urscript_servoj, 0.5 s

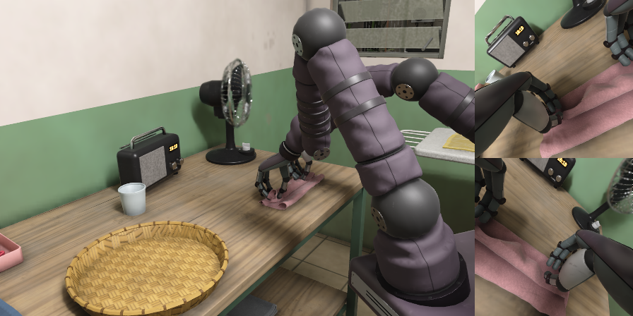R joints -55 68 -52 72 61 39 -50, 670 102 838, -3 -2 -100, 76 64 -4, 10, tips 15 30 139, 21 55 140, 4 55 140, -12 54 136, -27 57 121. L joints -6 22 -3 132 -97 40 126, 560 236 838, -2 -2 -100, -76 -64 3, 6, tips 15 -33 139, 21 -53 140, 4 -55 140, -13 -52 136, -28 -54 121. Torso joints 443. Camera -461 670 1339, 90 -28 -32, -30 -95 -3
servoj([-0.9669, 1.1910, -0.9067, 1.2545, 1.0595, 0.6772, -0.8645]) # right
rq_move(233) # right
set_thumb([0.015, 0.030, 0.139]) # right
set_index([0.021, 0.055, 0.140]) # right
set_middle([0.004, 0.055, 0.140]) # right
set_ring([-0.012, 0.054, 0.136]) # right
set_little([-0.027, 0.057, 0.121]) # right
servoj([-0.0998, 0.3765, -0.0524, 2.3102, -1.6990, 0.7010, 2.1958]) # left
rq_move(242) # left
set_thumb([0.015, -0.033, 0.139]) # left
set_index([0.021, -0.053, 0.140]) # left
set_middle([0.004, -0.055, 0.140]) # left
set_ring([-0.013, -0.052, 0.136]) # left
set_little([-0.028, -0.054, 0.121]) # left
set_torso([0.443])

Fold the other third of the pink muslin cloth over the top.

servoj([-0.9724, 1.1428, -0.8821, 1.3459, 1.1117, 0.6192, -0.9642]) # right
rq_move(163) # right
set_thumb([0.015, 0.009, 0.140]) # right
set_index([0.021, 0.074, 0.141]) # right
set_middle([0.004, 0.074, 0.141]) # right
set_ring([-0.013, 0.072, 0.136]) # right
set_little([-0.027, 0.071, 0.121]) # right
servoj([-0.1129, 0.3745, -0.0497, 2.3596, -1.7645, 0.7303, 2.2864]) # left
rq_move(161) # left
set_thumb([0.015, -0.009, 0.140]) # left
set_index([0.021, -0.074, 0.141]) # left
set_middle([0.004, -0.075, 0.141]) # left
set_ring([-0.013, -0.070, 0.136]) # left
set_little([-0.028, -0.074, 0.121]) # left
